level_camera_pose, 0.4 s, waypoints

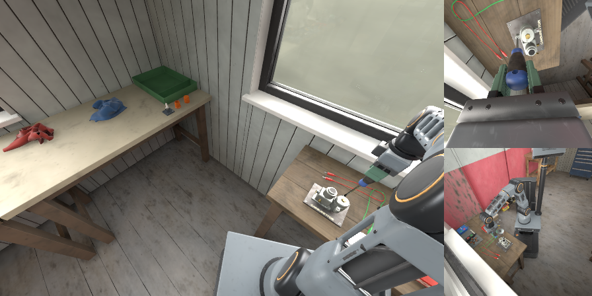R 480 437 282, -1 100 0, -78 -1 -63, 31. Base. Head 12 49. Camera 1476, 0 75 66, 100 0 0
R620609321499600500422499437031 B500500500 E500500

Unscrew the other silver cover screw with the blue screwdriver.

R621610321499600500505500400022
